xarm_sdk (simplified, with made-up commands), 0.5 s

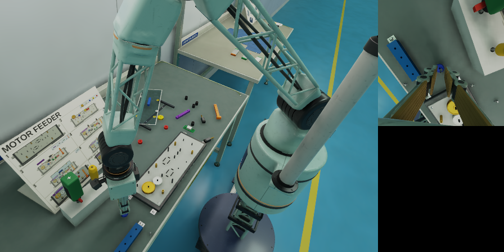R 451 498 859, 0 -1 -100, 79 -61 1, 22. Base. Camera 119 810 1705, 28 -68 -68, -86 -49 13
arm.set_servo_cartesian([451.2, 498.0, 858.9, 179.5, 0.4, 52.1])
arm.set_gripper_position(106)
base.move(0.0, 0.0, 0.0)

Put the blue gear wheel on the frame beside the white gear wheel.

arm.set_servo_cartesian([451.3, 497.5, 856.1, 180.0, -0.2, 52.1])
